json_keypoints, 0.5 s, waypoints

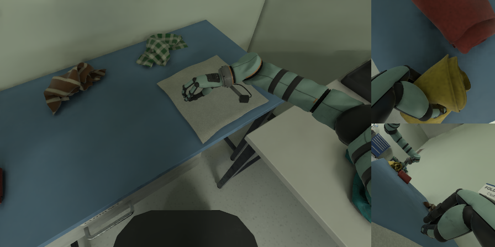R 518 -9 866, -11 60 -79, -13 78 61, 3, tips 13 31 104, 17 46 106, 3 48 105. L 100 572 832, -52 -61 -59, -38 -45 80, 10, tips 12 -26 105, 18 -48 106, 3 -48 105. Base. Head 0 48. Camera 168 2 1293, 51 0 -86, 0 -100 0
{"right": {"points": [530.7, -81.5, 961.1, 519.1, -18.4, 859.0, 516.1, 0.0, 873.4], "thumb": [12.9, 30.7, 104.3], "index": [17.3, 45.6, 106.4], "middle": [3.0, 48.0, 105.5]}, "left": {"points": [162.8, 645.0, 903.1, 94.4, 564.8, 843.9, 105.7, 578.3, 819.9], "thumb": [11.8, -25.8, 104.9], "index": [18.1, -48.4, 106.0], "middle": [3.4, -47.9, 105.3]}, "base": [0.0, 0.0, 0.000], "head": [0.000, 0.839]}

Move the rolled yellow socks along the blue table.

{"right": {"points": [530.5, -81.9, 961.1, 518.9, -18.7, 859.0, 515.8, -0.3, 873.6], "thumb": [13.1, 30.8, 104.4], "index": [17.5, 49.6, 106.3], "middle": [2.1, 47.7, 105.7]}, "left": {"points": [165.6, 648.5, 900.3, 97.0, 567.5, 842.6, 107.5, 579.9, 819.6], "thumb": [12.6, -25.9, 104.6], "index": [18.0, -50.0, 105.7], "middle": [3.4, -50.5, 105.7]}, "base": [0.0, -0.1, 0.000]}
